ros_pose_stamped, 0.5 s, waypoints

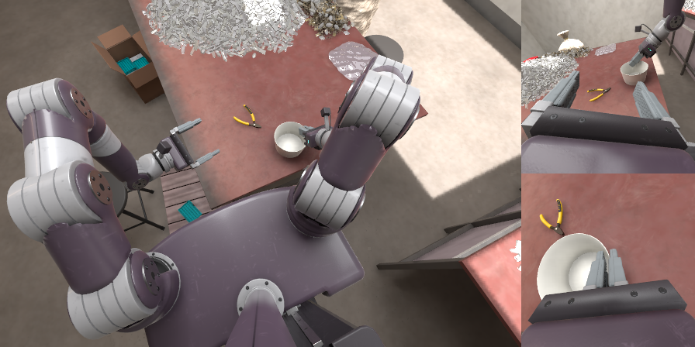R 379 -386 59, 73 8 -67, 0 -99 -11, 10. L 402 -34 228, 23 -96 -18, -89 -14 -43, 94. Camera -6 -25 881, 33 -15 -93, -42 -91 0
right_pose: {position: {x: 0.3794, y: -0.3856, z: 0.0594}, orientation: {x: -0.915, y: 0.020, z: -0.401, w: 0.050}}
right_gripper: {position: 0.0095}
left_pose: {position: {x: 0.4019, y: -0.0336, z: 0.2283}, orientation: {x: 0.482, y: -0.596, z: 0.581, w: 0.274}}
left_gripper: {position: 0.0940}

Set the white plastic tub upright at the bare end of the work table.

right_pose: {position: {x: 0.3810, y: -0.3837, z: 0.0745}, orientation: {x: -0.915, y: 0.017, z: -0.401, w: 0.049}}
right_gripper: {position: 0.0065}
left_pose: {position: {x: 0.4021, y: -0.0335, z: 0.2282}, orientation: {x: 0.482, y: -0.596, z: 0.581, w: 0.274}}
